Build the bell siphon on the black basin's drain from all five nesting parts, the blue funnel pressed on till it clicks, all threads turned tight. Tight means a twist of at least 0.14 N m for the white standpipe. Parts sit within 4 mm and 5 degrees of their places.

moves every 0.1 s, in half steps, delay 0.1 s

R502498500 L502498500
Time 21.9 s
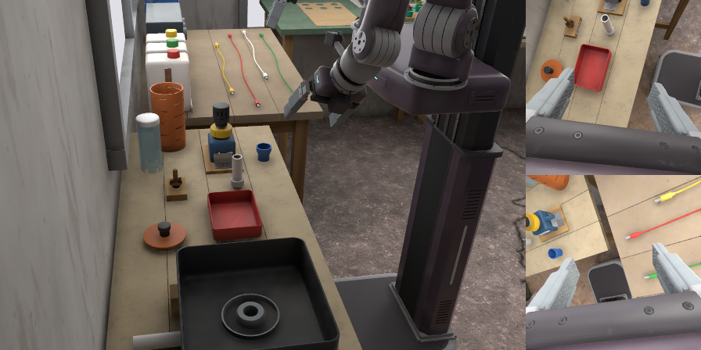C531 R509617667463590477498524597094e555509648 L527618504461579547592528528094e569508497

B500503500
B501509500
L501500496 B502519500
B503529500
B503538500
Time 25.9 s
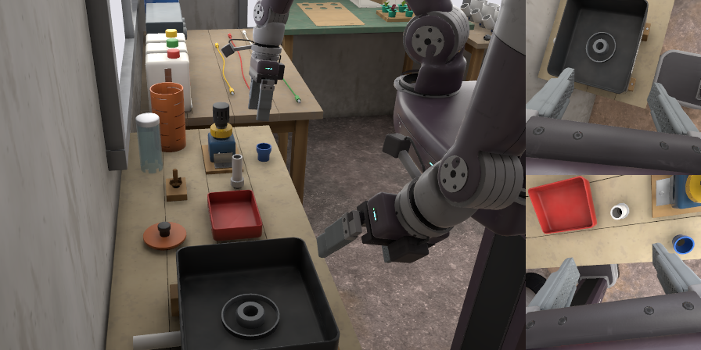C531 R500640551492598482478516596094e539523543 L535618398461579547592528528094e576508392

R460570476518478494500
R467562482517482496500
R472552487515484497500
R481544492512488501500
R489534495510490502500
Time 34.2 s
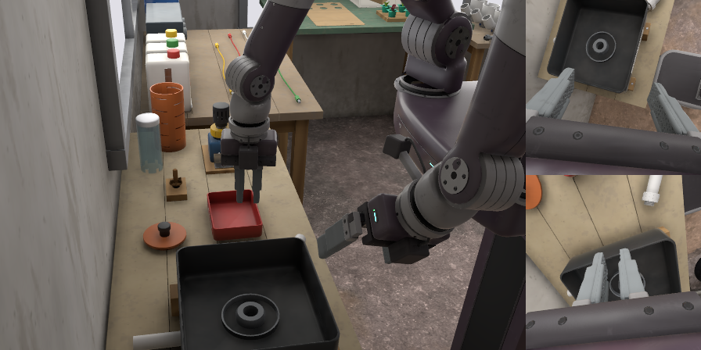C531 R497640463500600501600500499032e534527483 L535618398461579547592528528094e576508392

R510496509500542492536
R516500512499554487500
R518502512497562485500
R518504512500566484500
R518508512500568484500
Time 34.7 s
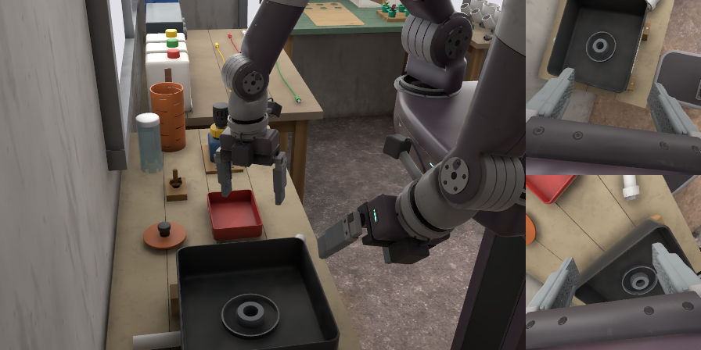C531 R499640465509600498592491461094e533528485 L535618398461579547592528528094e576508392

R518508512500570484500
R518508512502570484500
R518508512504568482500
R518510512505568481500
R516510512505568481500
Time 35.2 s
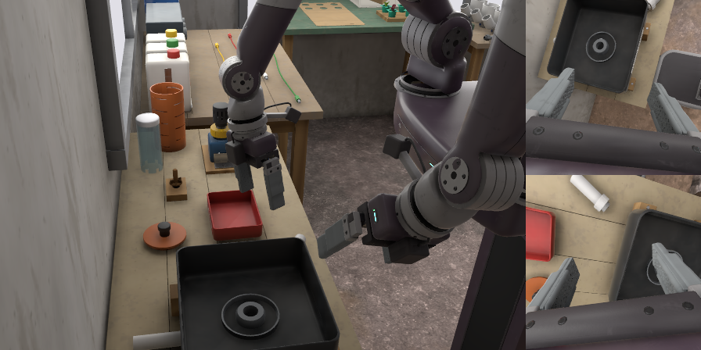C531 R503642468520597490549481415094e530529489 L535618398461579547592528528094e576508392

R516510512505568481500
R516508510505568481500
R516508510507568479500
R516510510509566479500
R514510511509566478500
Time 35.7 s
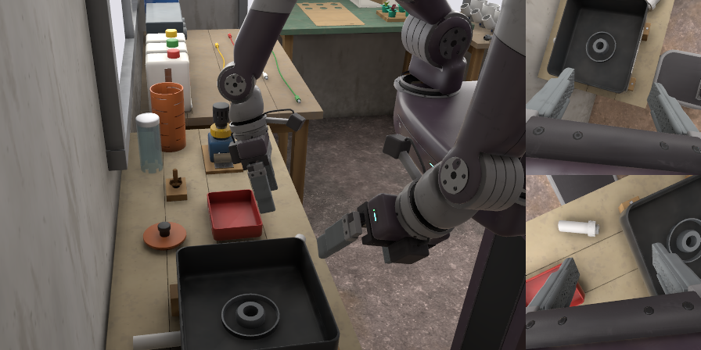C531 R507645470528594480487483402094e526532493 L535618398461579547592528528094e576508392

R514510509507566477500
R514510509507568477500
R514510509509566478500
R514508511510566476500
R514510509510564474500
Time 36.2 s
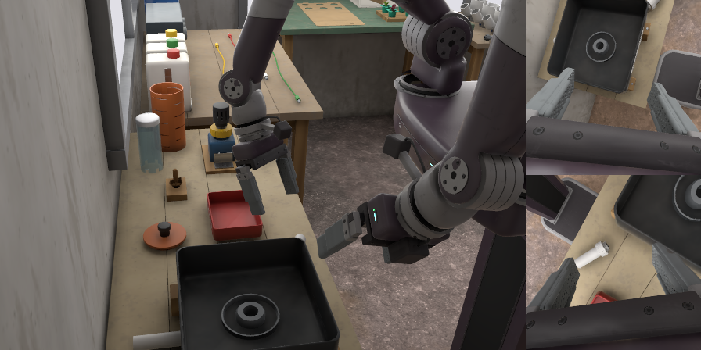C531 R511648472532589469431499428094e523534497 L535618398461579547592528528094e576508392

R512510509508566473500
R512510509508564473500
R512510511510564474500
R512510511511564472500
R512510509509564471500
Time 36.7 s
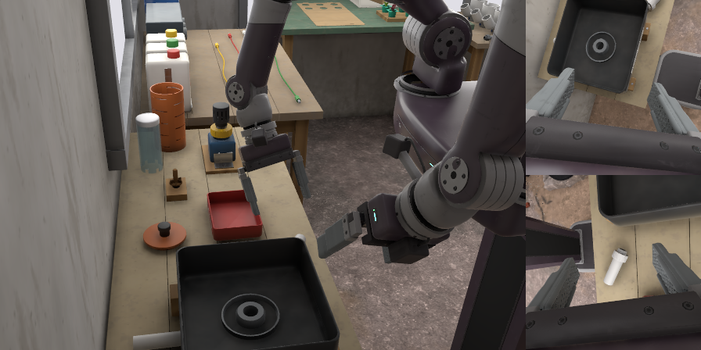C531 R513651474531585457405524479094e521537503 L535618398461579547592528528094e576508392

R512510509509564471500
R512510509509562469500
R512510509508562467500
R510512509507562469500
R510512511509564469500
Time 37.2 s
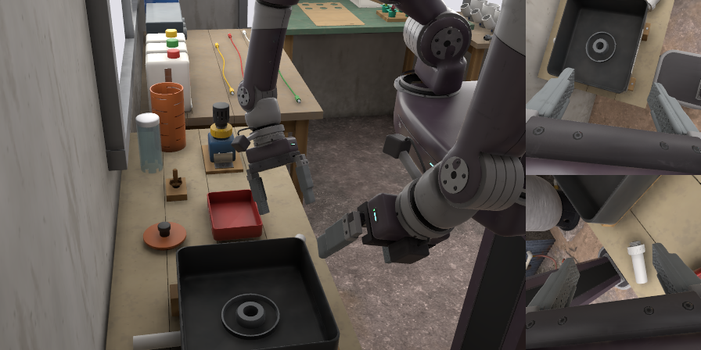C531 R516654476527580447420549534094e519540508 L535618398461579547592528528094e576508392

R510510511508562467500
R512510509506562466500
R512512509506562466500
R510512511506562466500
R510512511506560466500
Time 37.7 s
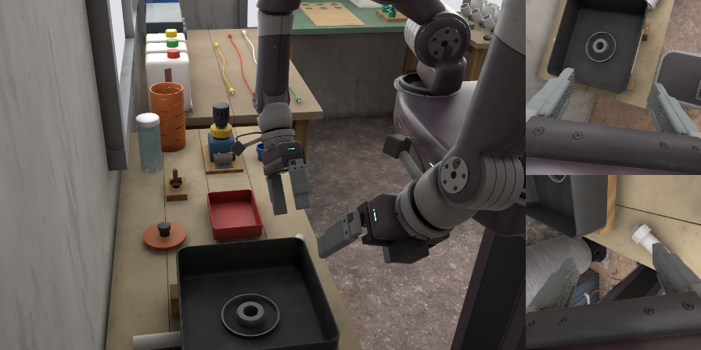C531 R518657478518577439469563571094e518544513 L535618398461579547592528528094e576508392

R510512511506560466500
R510512509504560464500
R508512508502562464500
R508512510502562466500
R510512511502562466500
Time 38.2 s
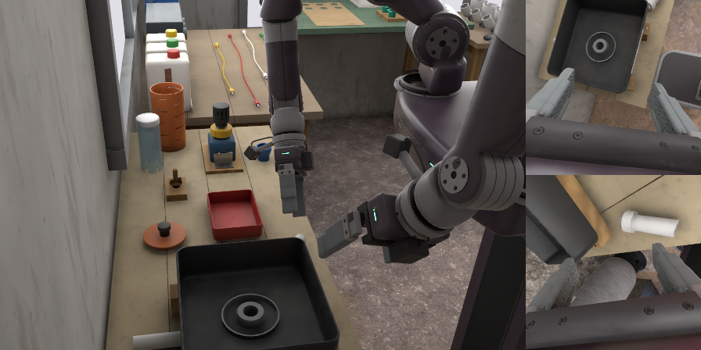C531 R520660480507575434532561573094e516548518 L535618398461579547592528528094e576508392

R510514511502560464500
R508514510500560463500
R508514510500562465500
R508514510500560465500
R508514510498560465500
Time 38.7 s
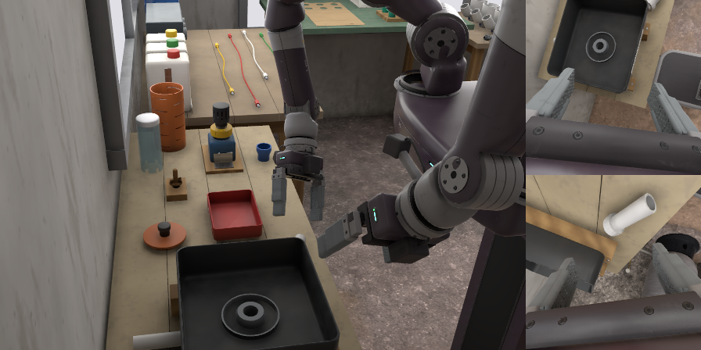C531 R522664483495575434582541540094e516553522 L535618398461579547592528528094e576508392

R508514510497560467500
R508514510497556470500
R506512508498550473500
R504510507497542477500
R503510505499536479500
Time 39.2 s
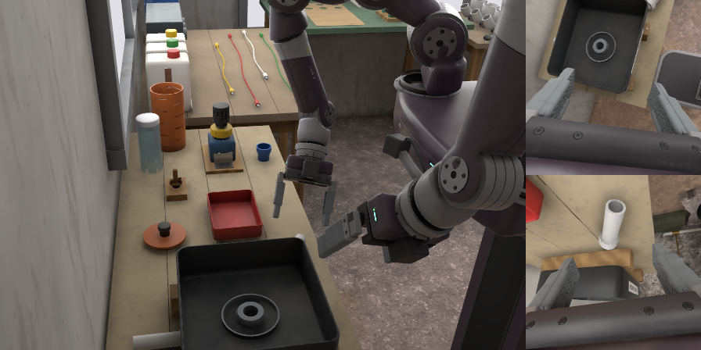C531 R523668485484576437599514491094e515558524 L535618398461579547592528528094e576508392

R503508505498530483500
R501506502499522487500
R502502500499512494500
R502500500
hold
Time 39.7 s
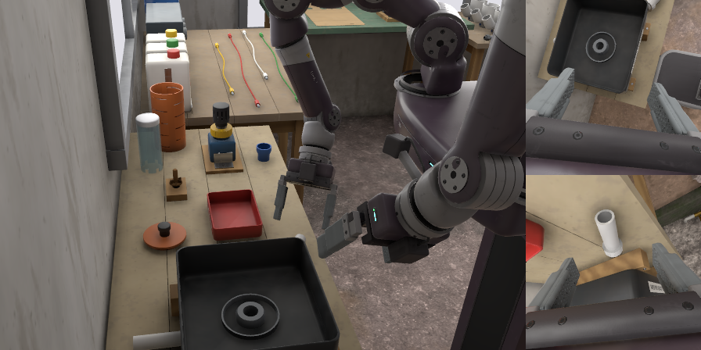C531 R524670486480578440595500467094e515560524 L535618398461579547592528528094e576508392

hold
R499512496500500500464
R496526493
R496538493
R497540495500502502500
R500538498
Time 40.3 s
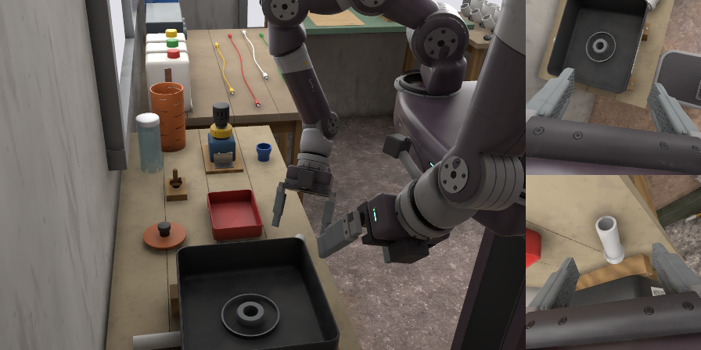C531 R523675485480578440595499467094e514565522 L535618398461579547592528528094e576508392

R502530500
R501522502
R501516502
hold
hold
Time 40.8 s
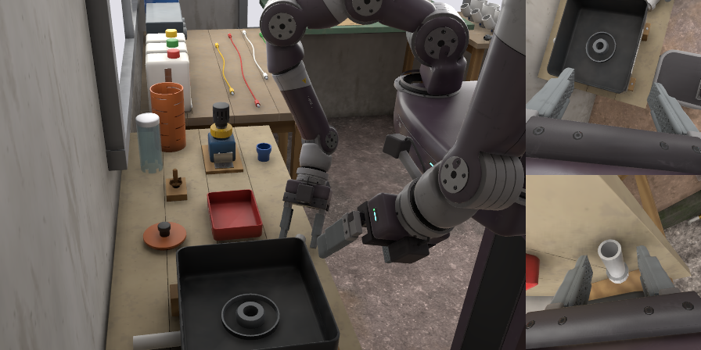C531 R523683485479577440594500467058e513573522 L535618398461579547592528528094e576508392

hold
R502500500500500500460
R500500500500500500460
R500498500500500500478
hold
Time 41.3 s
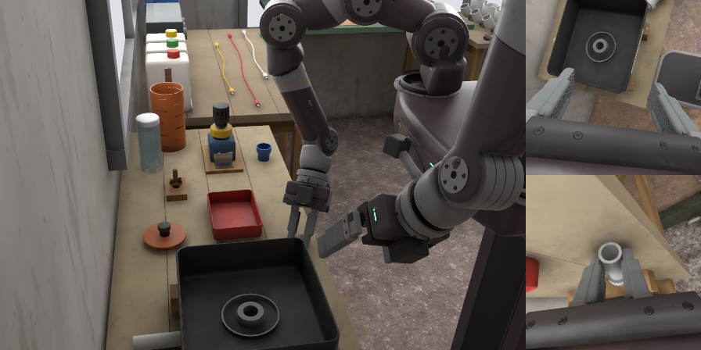C531 R522684484479577440594500466024e513574522 L535618398461579547592528528094e576508392

R502490500501498502500e494492499
R502476500501494504500
R502462500504486511500
R502454500507474522500
R500448498509462533500
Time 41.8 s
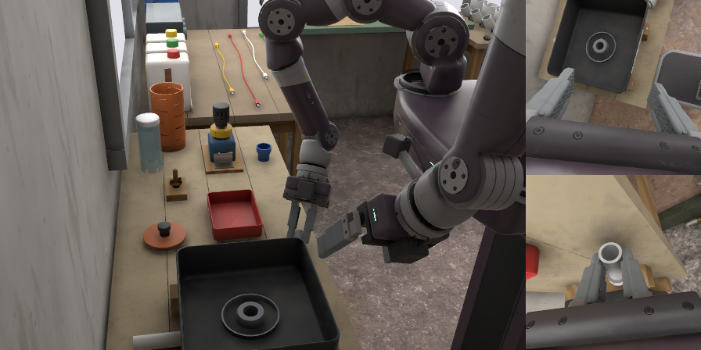C531 R522679485479578441596504471024e513569521 L535618398461579547592528528094e576508391

R501442496511454540500
R499438494513450542500
R498436491513448542500
R496438489512448544500
R495438487512448546500
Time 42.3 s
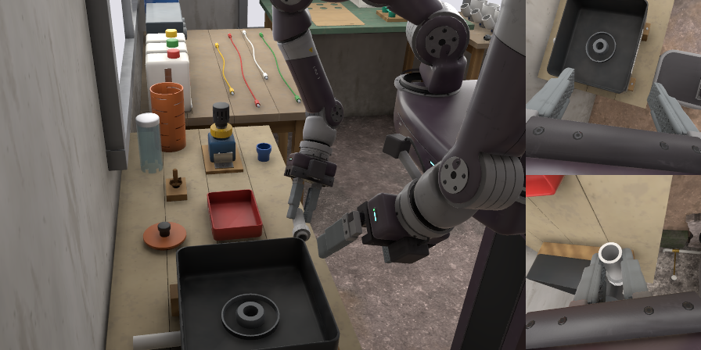C531 R522664483476577441592538512024e516554519 L535618398461579547592528528094e576508391

R495438485512450544500
R494438480512450544500
R492442473512450546500
R491444469512450546500
R490448465514450546500
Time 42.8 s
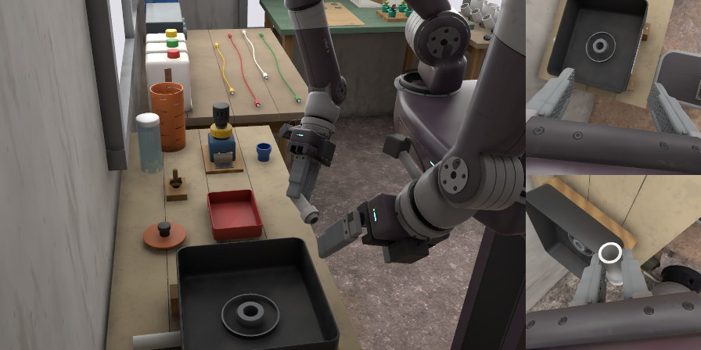C531 R520649479473574439555564554024e524538514 L535618398461579547592528528094e576508391

R489452460514452546500
R486460454511452548500
R486468447511452548500
R482476445511452548500
R483484443511454548500
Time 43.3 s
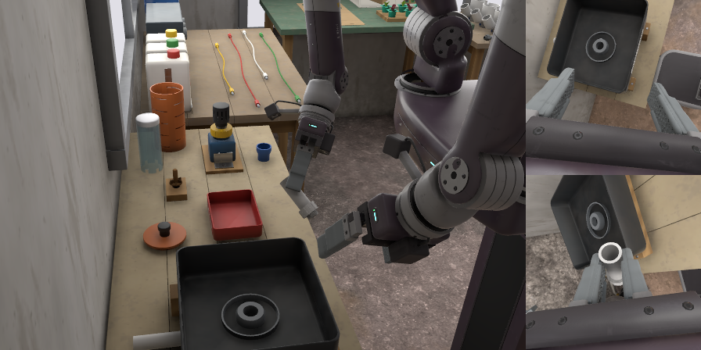C531 R516638467469570436497566575024e533528504 L535618398461579547592528528094e576508391

R481492440513454548500
R481500440513454548500e520516466 Le500500502
R483506443511454548500e527526473 Le498500500
R486512447511456548500e527536480 Le497500497
R487516452511460548500e521538482 Le497498497
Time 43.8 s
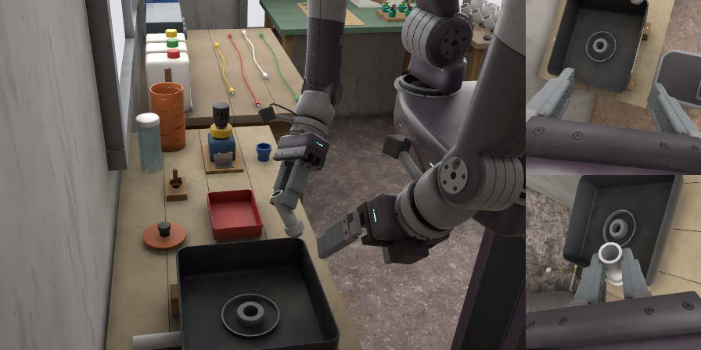C531 R511637451468565431441543568024e538531494 L535618398461579547592528528094e576508391

R487520458510464543500
R491522467508470537500
R493522476507474530500
R494520482504478526500
R498518489504484519500
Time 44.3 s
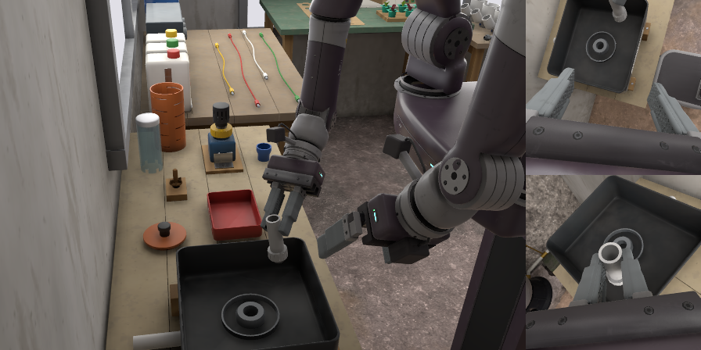C531 R507642440467560427413510548024e540540489 L535618398461579547592528528094e576508391

R501512496503490513500
hold
R501500502500498502500
hold
hold
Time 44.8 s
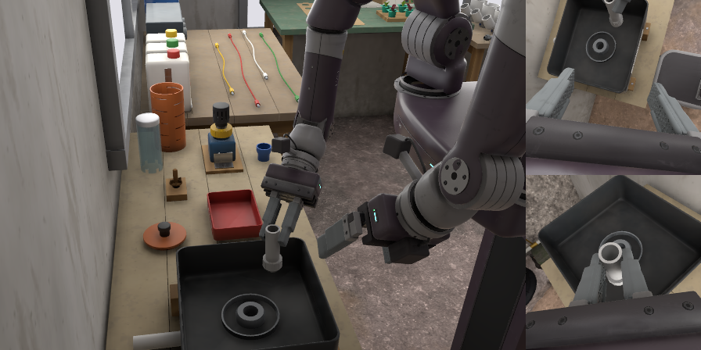C531 R507645438467558426408500540024e539544488 L535618398461579547592528528094e576508391

R493496486
R484496470e511506488 Le500498500
R475496455
R473498449
R474500451
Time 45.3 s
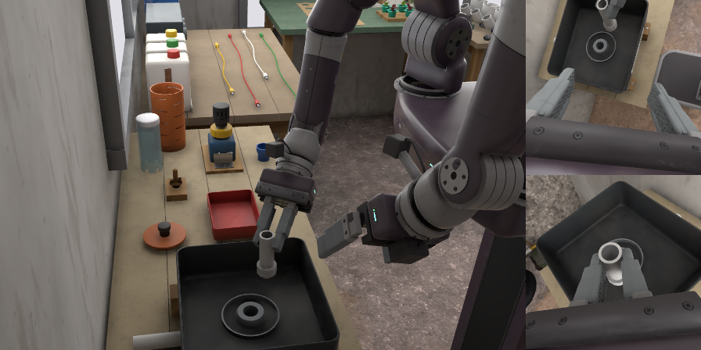C531 R504645433468558425408500540024e540545486 L535618398461579547592528528094e576508391

R477500458
R484502470
R490506479
R496504489
R499500498
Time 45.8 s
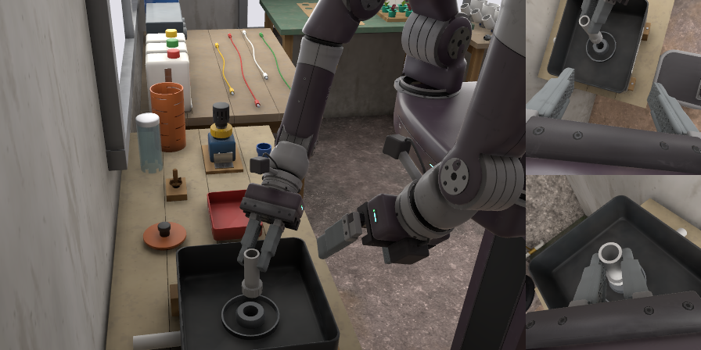C531 R498646422468558425408500540024e539548480 L535618398461579547592528528094e576508391

hold
hold
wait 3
R501498504
hold
hold
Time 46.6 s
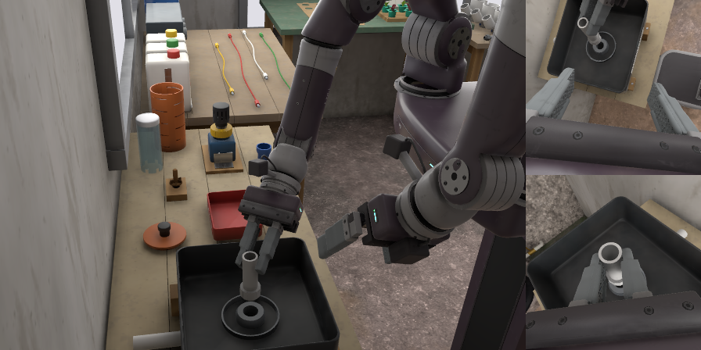C531 R497646422467558425408500540024e538549480 L535618398461579547592528528094e576508391

hold
R504508501
R504518501
R504522501
R503520503
R501518502
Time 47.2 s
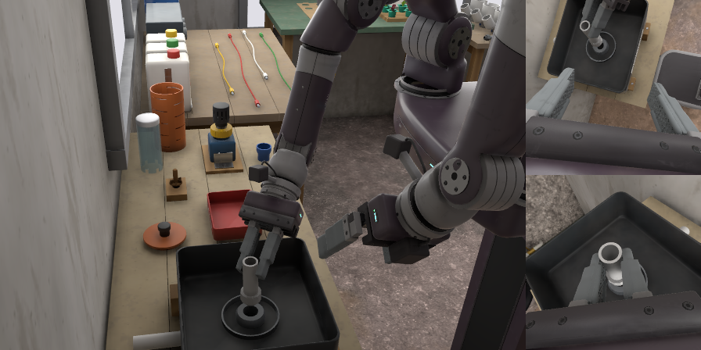C531 R498650422468558425408500540024e538552479 L535618398461579547592528528094e576508391

R501514502
hold
R501500502
hold
hold
hold
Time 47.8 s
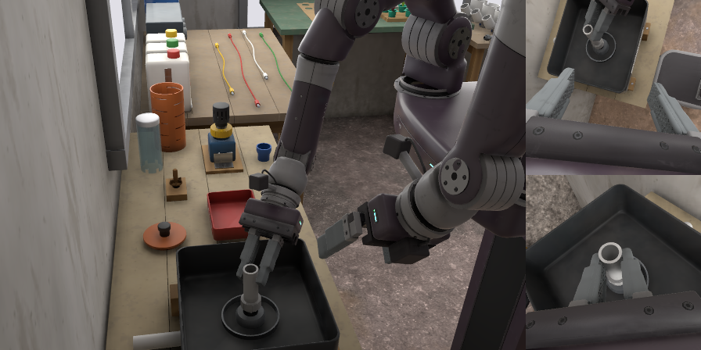C531 R498653422467558425408500540024e537554479 L535618398461579547592528528094e576508391

R501502502
R501508502
R501510502
R501510502
R501508502
R501498502
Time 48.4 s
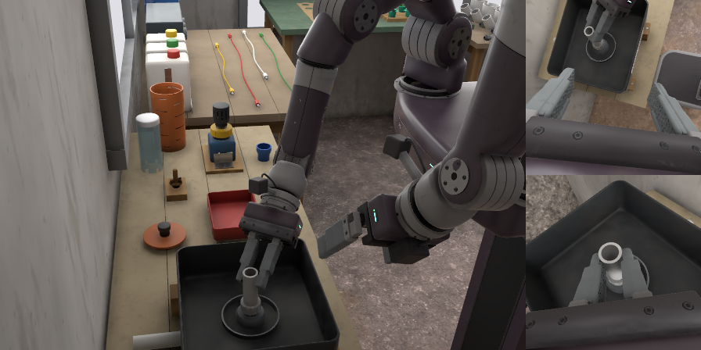C531 R498655422468558425408500540024e536556478 L535618398461579547592528528094e576508391

R500498502
hold
hold
hold
hold
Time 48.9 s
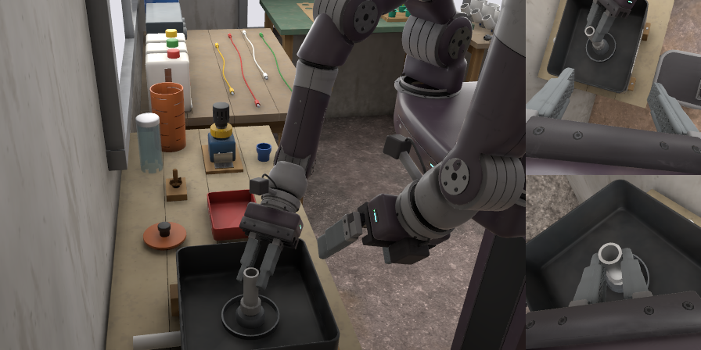C531 R498655422467558425408500540024e536557479 L535618398461579547592528528094e576508391

R500498502500500500540
R500498502500502500540
R502498500500502500540
R504498501500500500531
hold
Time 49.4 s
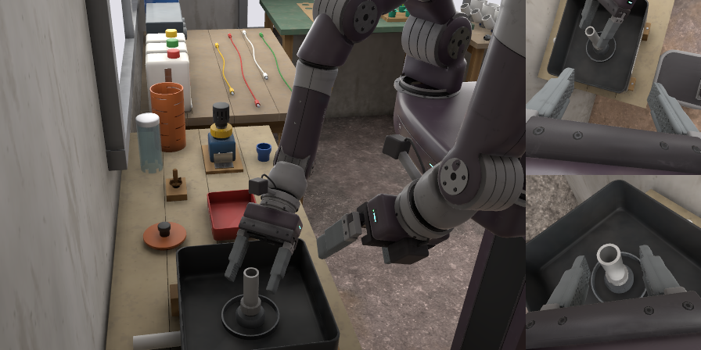C531 R498655422467558426409500541078e537556478 L535618398461579547592528528094e576508391

hold
hold
R501484506
R504466509
R506450510
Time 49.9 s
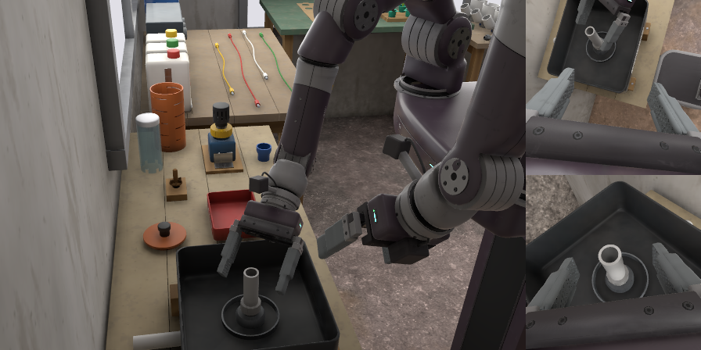C531 R498653422467558425409500540094e537556479 L535618398461579547592528528094e576508391

R506442510
R503444507
R503452505
R501468502
R501484502
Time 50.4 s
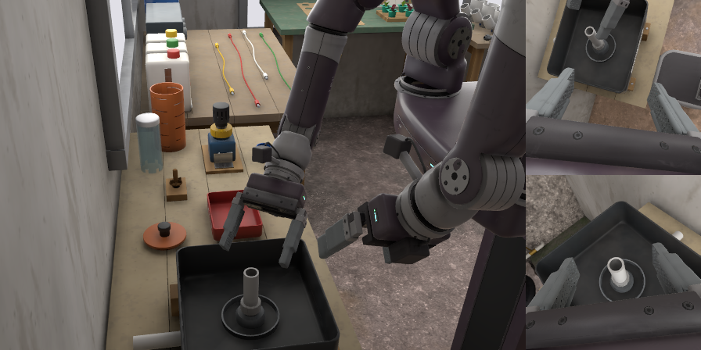C531 R499640424467558426409500540094e540544482 L535618398461579547592528528094e576508391

hold
hold
B501502500
B505512500
B510525500
B514535500
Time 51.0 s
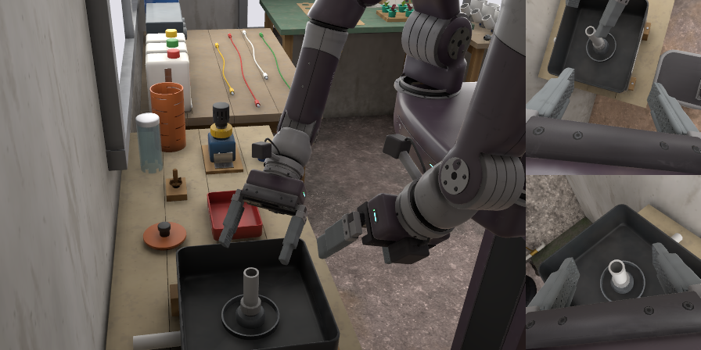C531 R499639423467558425408500540094e540543481 L534617397461579547592528528094e575508389

B514535500
B510525500
hold
hold
hold
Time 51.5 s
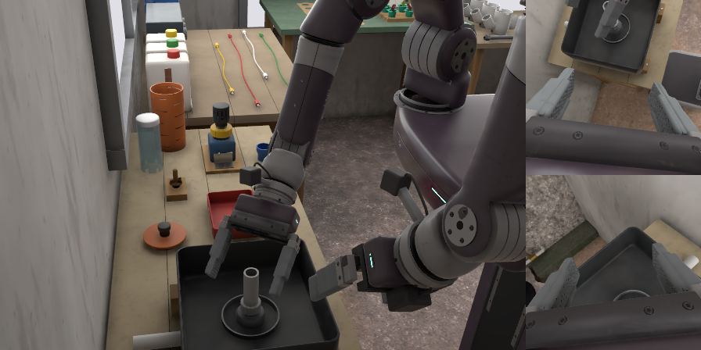C531 R495640406467559426408500540094e537542466 L531619379461579548592528528094e572508375

hold
hold
hold
hold
hold
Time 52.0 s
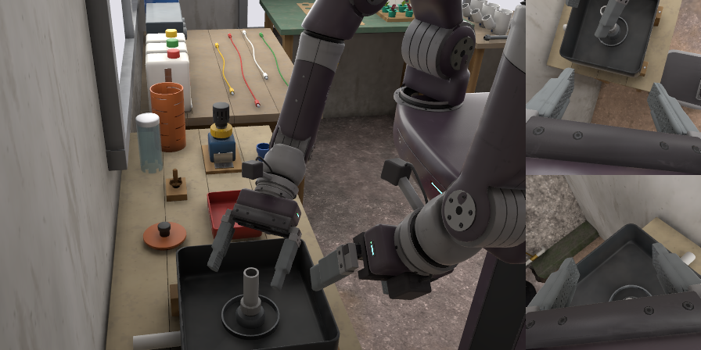C531 R495640408467558426408500540094e537543467 L531618382461579547592528528094e572508375

hold
hold
R502498500499496496500
R504498499498490489500
R507496504496486483500
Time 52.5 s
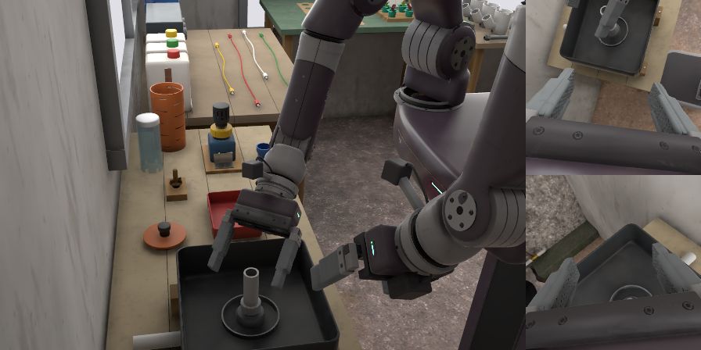C531 R495639408469558425408501539094e537542467 L531618382461579547592528528094e572508375

R508496508497484479500
R510498511500480475500
R510498509504478472500
R510500511509478471500
R509500512515480473500
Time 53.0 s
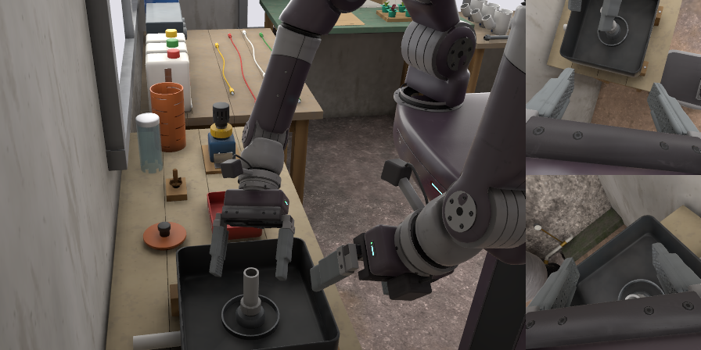C531 R497639409493562422405520525094e529542469 L531618382461579547592528528094e572508375

R511502513518480475500
R509502514521482478500
R509502516527484482500
R509502516530486484500
R507504516533490489500
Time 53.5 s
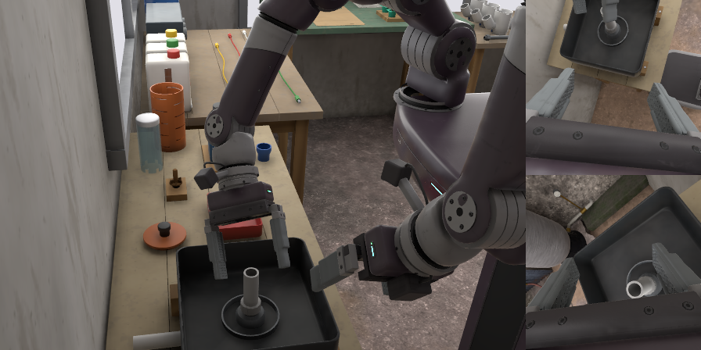C531 R499640413520573434408538514094e524541468 L531618382461579547592528528094e572508375

R504504517536494494500
R502502517537496498500
R502502519536498502500
R502504519536502506500
R500504518535504510500
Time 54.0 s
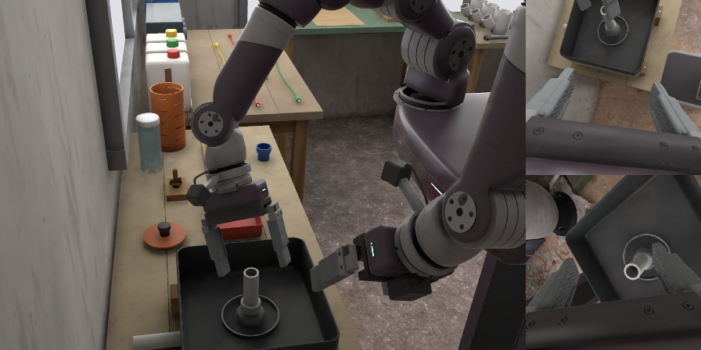C531 R500641417527588462410537521094e525539463 L531618382461579547592528528094e572508375

R498502518534504514500
R498502516531506517500
R499502514526506520500
R497502512522506520500
R497500512516506518500
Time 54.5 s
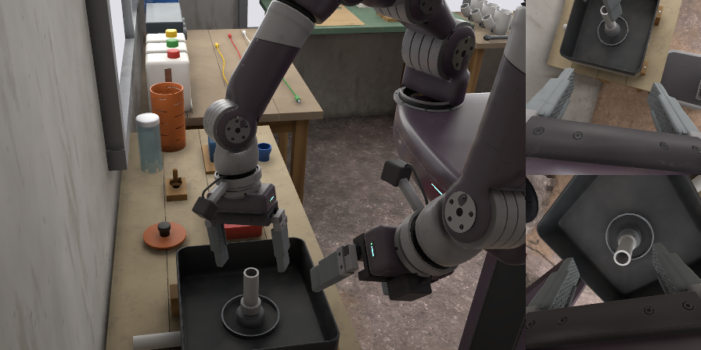C531 R499643421514598487407518534094e530536457 L531618382461579547592528528094e572508375

R498500510513506515500
R498500508511506513500
R499500506508504510500
R501500504504502507500
hold
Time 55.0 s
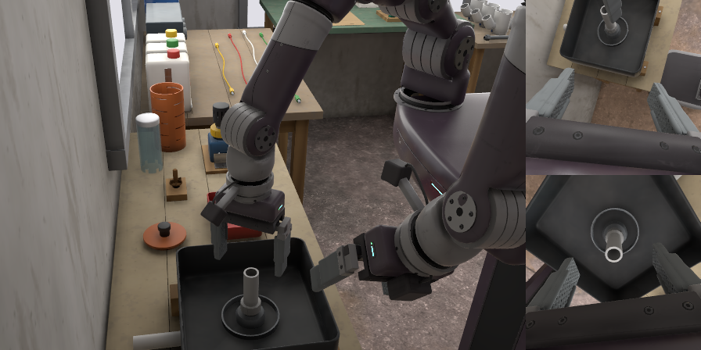C531 R498643422501600499408501539094e534535454 L531618382461579547592528528094e572508375

R501498502
hold
R501500502500500500464
R503512505
R504528507
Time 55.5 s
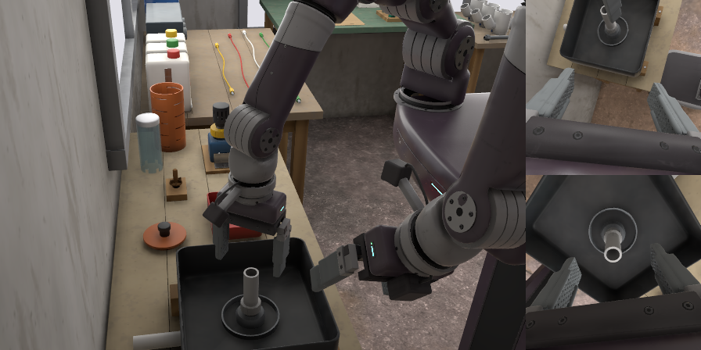C531 R498644423499600500408500540074e534535454 L531618382461579547592528528094e572508375

R504540507
R503546507
R501542504
R501534502
R501526502
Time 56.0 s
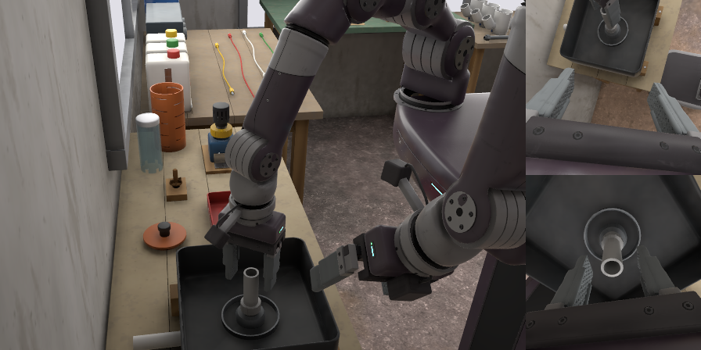C531 R498654424500600500408500540058e531541452 L531618382461579547592528528094e572508375

R501520502
hold
hold
hold
hold
R501498502500486500480
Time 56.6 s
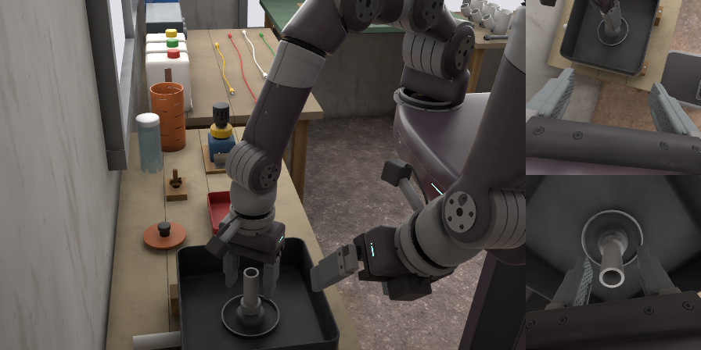C531 R498658424500600500408500540058e530545451 L531618382461579547592528528094e572508375

R501500502500468500500
R501500502500440500500
R501498502500416500500
R502498500500400500500
R502498500500394500500
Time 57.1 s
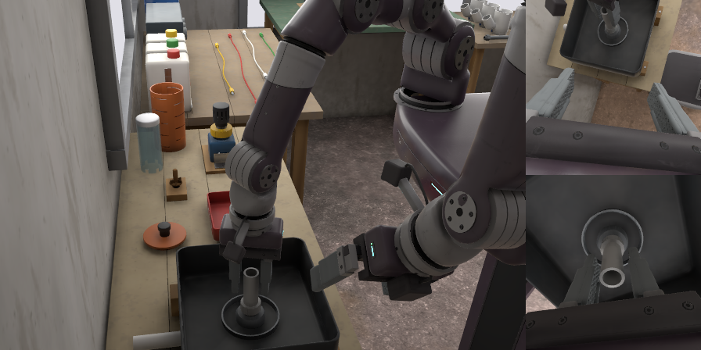C531 R498658424500600500400500501038e530545451 L531618382461579547592528528094e572508375

R503498503500392500500
R501498502500390500500
R501498502500390500500
R501498502500390500500
R501498502500392500500
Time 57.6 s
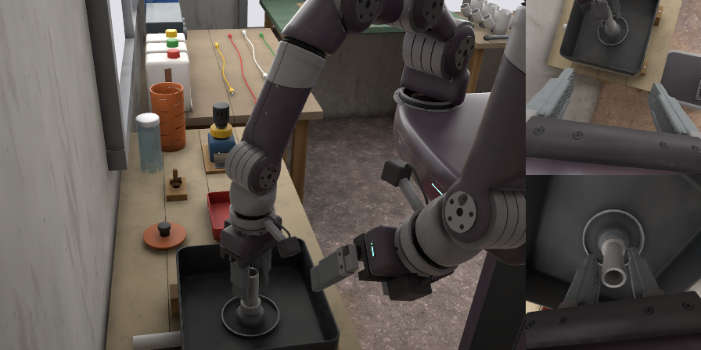C531 R498658424500600500442500418038e530545451 L531618382461579547592528528094e572508375

R501498502500392500500
R501498502500392500500
R501498502500392502500
R501498502500390502500
R501498502500390500500
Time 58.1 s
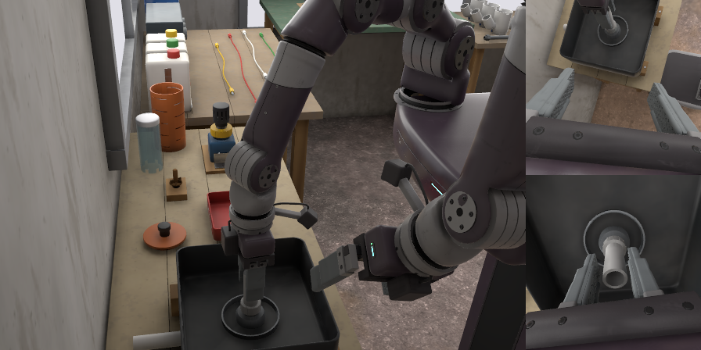C531 R498658424500600500535500406038e530545451 L531618382461579547592528528094e572508375

R501498502500392500500
R501498502500390500500
R501498502500392500500
R501498502500392500500
R501500502500392502500
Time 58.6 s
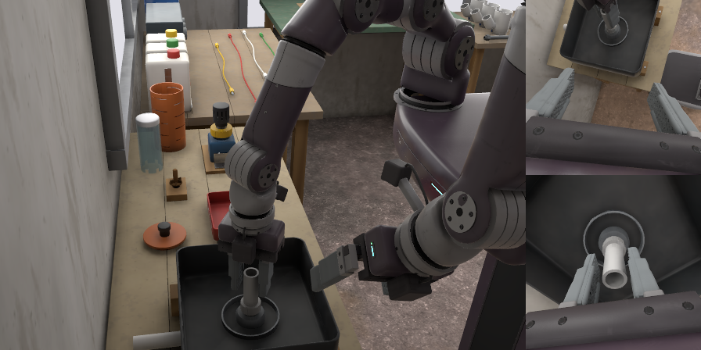C531 R498658424500600500598500478038e530545451 L531618382461579547592528528094e572508375

R501498502500390502500
R501498502500390502500
R502498500500390500500
R501500502500390500500
R501498502500390502500
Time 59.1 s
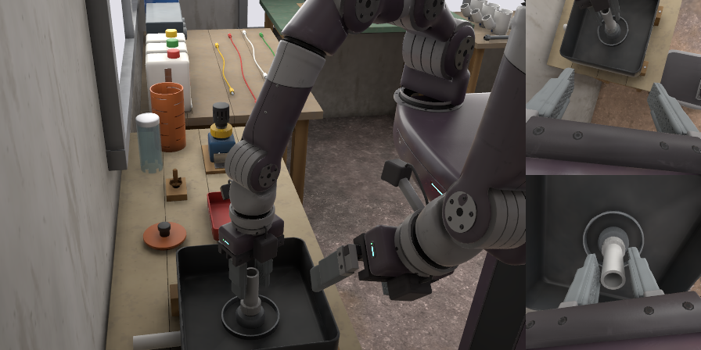C531 R498658424500600500573500569038e530545451 L531618382461579547592528528094e572508375

R501498502500392502500
R501498502500392502500
R501498502500392500500
R501498502500398500500
R501498502500434500500
